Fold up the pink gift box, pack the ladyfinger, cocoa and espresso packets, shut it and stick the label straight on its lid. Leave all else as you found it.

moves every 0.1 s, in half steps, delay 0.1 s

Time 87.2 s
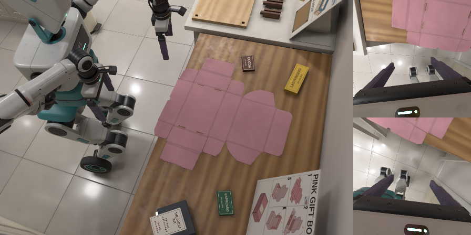C560 R407731403500600500489500401128e354660351 L466735477500600500490500401128e425679539

hold
R500496500 L500496500
R500488500e500488500 L500488500e500488500
R500476500e500474500 L500476500e500474500
R500466500e500464500 L500466500e500464500
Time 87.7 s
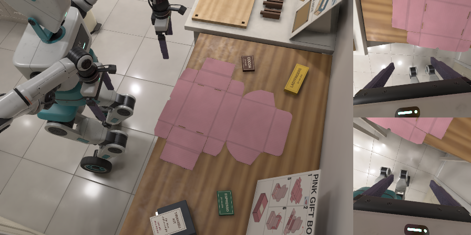C560 R408728403500600500490500401128e353657351 L466732477500600500490500401128e425676539

R500456500e500460500 L500456500e500460500
R500448500e497458501 L500448500e499456497
R500454500e497460501 L500452500e499458497
R500464500e500462500 L500462500e500462500
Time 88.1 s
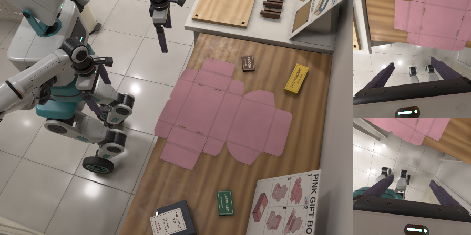C560 R407717403500600500490500401128e353648351 L466721477500600500490500401128e425666539

R500464500e500462500 L500464500e499462502
R500460500e500462500 L500462500e500462500
R500462500e500462500 L500462500e500462500
R500462500e500462500 L500462500e500462500
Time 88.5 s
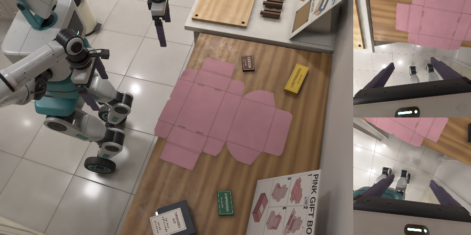C560 R408709403500600500490500401128e353639351 L466713477500600500490500401128e425658539

R500464500e500462500 L500464500e500462500
R500464500e500462500 L500464500e500462500
R500462500e500462500 L500462500e500462500
R500462500e500462500 L500462500e500462500
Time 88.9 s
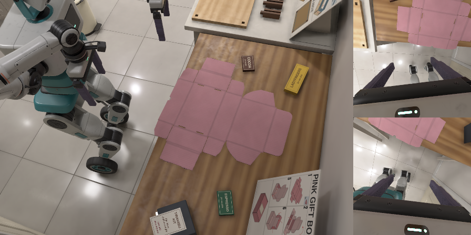C560 R408700403500600500490500401128e353631351 L466704477500600500490500401128e425649539

R500462500e500462500 L500462500e500462500
R500464500e500462500 L500464500e502462501
R500462500e500462500 L500462500e502462501
R500464500e501462498 L500464500e502462501
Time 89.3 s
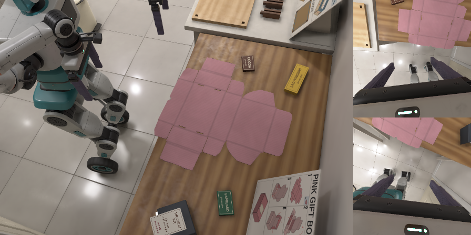C560 R408692403500600500490500401128e353622351 L466696477500600500490500401128e425641539

R500470500e503462499 L500470500e501464503
R500482500e503472499 L500482500e501474503
hold
hold
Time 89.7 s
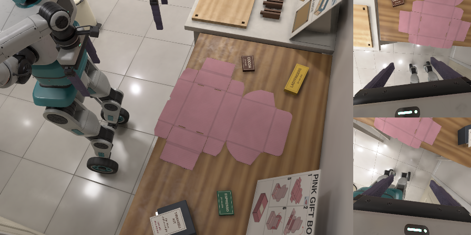C560 R407688403500600500489500401128e354616351 L466691477500600500490500401128e425635539

hold
hold
hold
B501500501
B509500509
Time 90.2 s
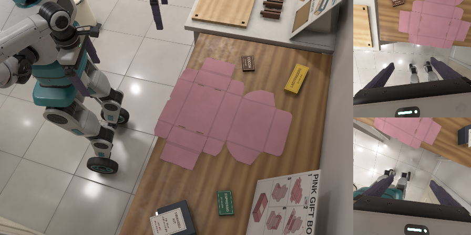C560 R408688403500600500490500401128e354616351 L466691477500600500490500401128e425635539

B523500522
B537501536
L508504503 B548502547
R505500504 B555503554
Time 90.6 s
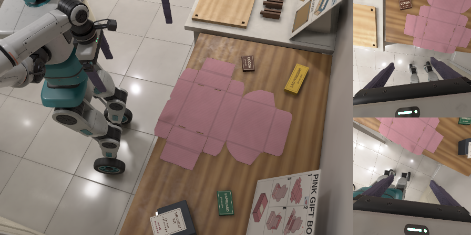C560 R428688409500600500500500400128e380617352 L479691489500600500500500400128e432635547

B557503556
L499500502 B555503554
B548502547
B537501537
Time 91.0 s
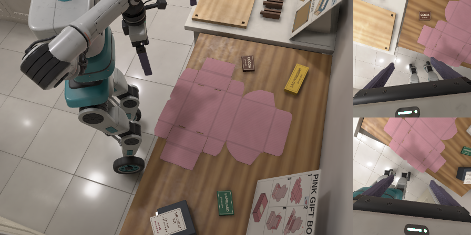C560 R462688425500600500516500401128e423616360 L498692512500600500516500401128e442635561

B523501524
R495498496 L497496497 B509501509
B500500494
B498500480
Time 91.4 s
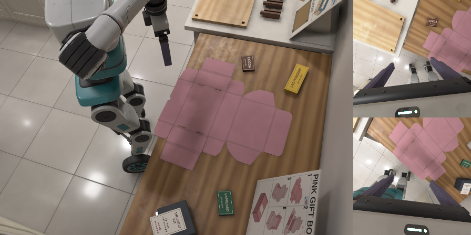C560 R469687429500600500520500402128e433616363 L502691517500600500520500402128e444635564

R499500497 B499500467
R501502498 L503502497 B500500455
B501500445
B501500437
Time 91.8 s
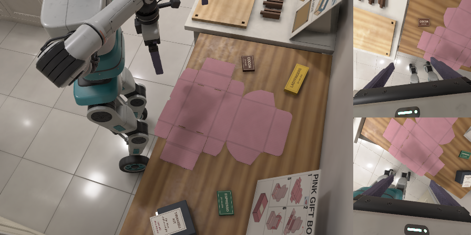C560 R462688418500600500507500400128e418617357 L507691501500600500507500400128e456635555

B501500431
B500500428
B500500428
R498498499 B500500430
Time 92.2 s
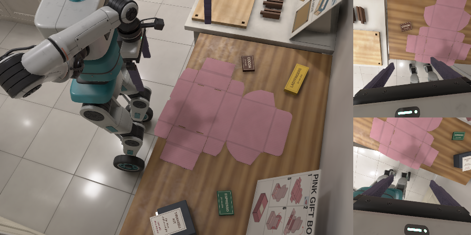C560 R449688402500600500485500401128e392617352 L511691473500600500485500401128e474635537

B500500434
L500500500 B500500441
B500500451
B500500462
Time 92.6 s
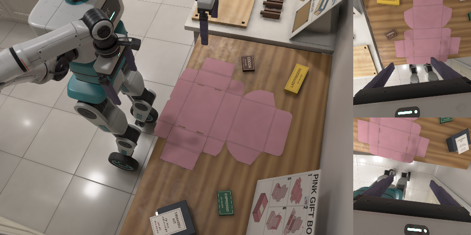C560 R436687391500600500467500406128e371617353 L510691449500600500467500406128e485635519

R502500501 L501500503 B500500474
B500500488
R501500503 L501500503
R501500503
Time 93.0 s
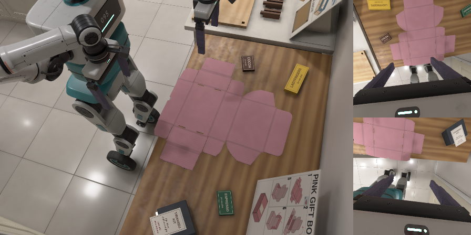C560 R432687389500600500462500407128e365617354 L509691443500600500462500407128e487635514

hold
hold
hold
hold
L496504494497498503500
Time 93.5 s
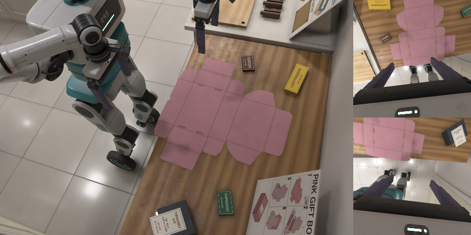C560 R432687389500600500462500407128e366616354 L509691444500600500462500407128e487635515

L488508487494494506500
L479512480492490512500
L472514471488486517500
L464514462486482523500
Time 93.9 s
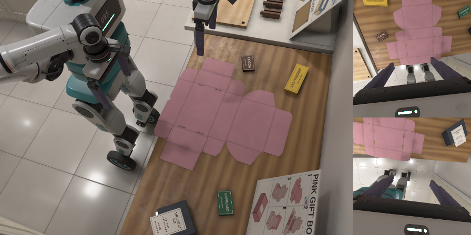C560 R432687389500600500462500407128e366616354 L505693440493600494468493406128e489638515

L456514455484476526500
L447510450483472532500e509522505
L442504446480468540500e512526508
L440496441480464546500e514534509
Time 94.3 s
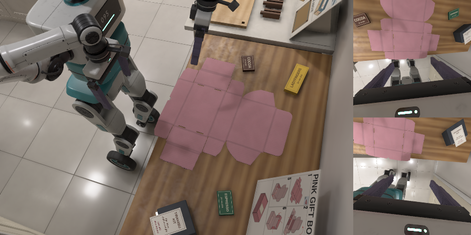C560 R432688389500600500462500407128e366616354 L495696430474594479490476403128e491644515

L439488437482458553500
L441476433485454562500
L447462433488452570500
L458448432492450578500
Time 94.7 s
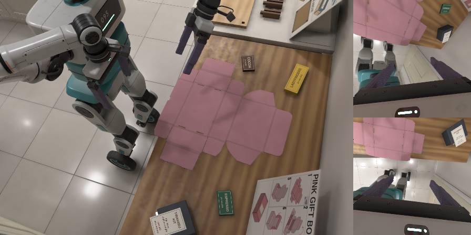C560 R432687389500600500462500407128e366616354 L481692415448573455535470411128e494653517

L472436435496448585500
L491428440501446596500
L515424446506448604500
L541424455507452613500
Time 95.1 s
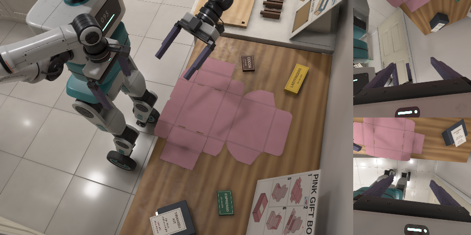C560 R432687389500600500462500407128e366616354 L477677401436531430576510435128e496665520

L568430462511454620500
L594444473515460628500
L617464486515464634500
L637492497515468641500
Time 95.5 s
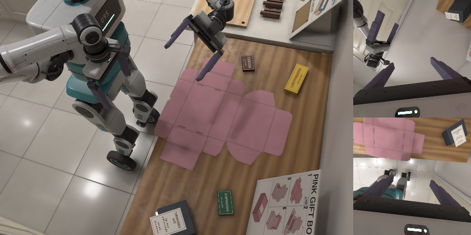C560 R432687389500600500462500407128e366616354 L494664394456486411547581464128e496679524

L647524509511474646500
L652556521508478649500
L648590532505480650500
L635622543502482653500
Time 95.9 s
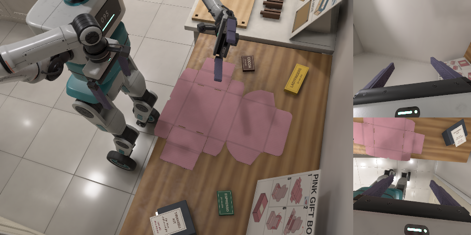C560 R432687389500600500462500407128e366616354 L527671397503470405449582472128e493693530

L614652550497482654500
L588674556494482652500
L557692560492480652500
L530706561497476649500e466556524
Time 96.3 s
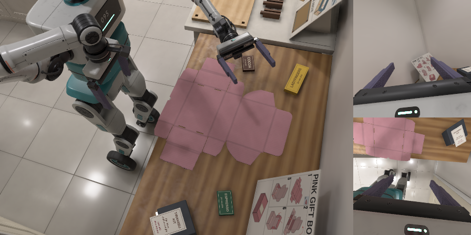C560 R432687389500600500462500407128e366616354 L550707408540496408409485462128e487704537

L501700551507476632500e477536511
L487666538524482595500
L484626528538494560500
L487592525546504537500
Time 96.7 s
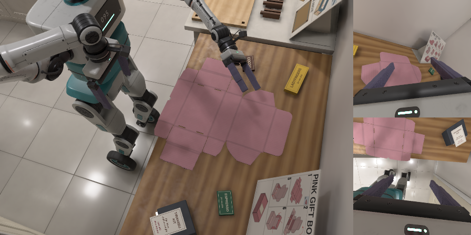C560 R432687389500600500462500407128e366616354 L549747419538542418459428444128e485708537

L490566530549508523500
L491546537550510515500
L491532544548512515500
L490520547543512515500
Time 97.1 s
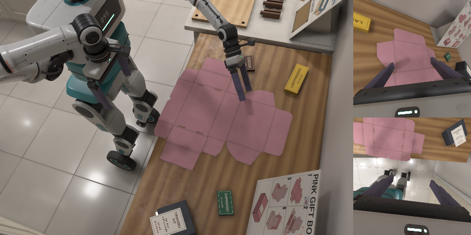C560 R432687389500600500462500407128e366616354 L547760426524574437466446423128e490700529

L491510552540510514500e521456469
L491502552538508513500e519454471
L491492552536508512500
L489486549532508511500
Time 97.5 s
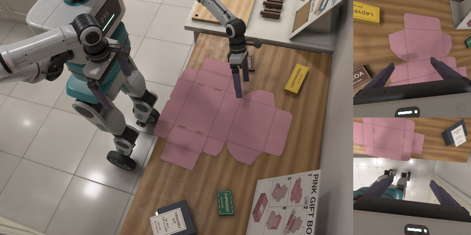C560 R432688389500600500462500407128e366617354 L545762437511591461465467412128e494691523

L490484547528506512500
L490480541524504510500
L491478537523504508500e507468481
L491480533518504508500
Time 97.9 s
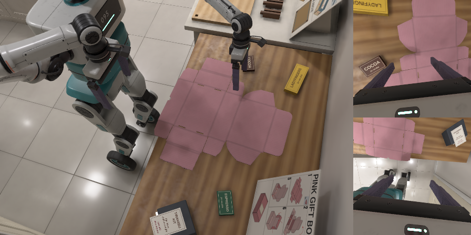C560 R432687389500600500462500407128e366616354 L543758447502598480463482409128e495685519

L493482527514502507500
L495486521511502506500
L497488514509502503500
L497492509506500502500
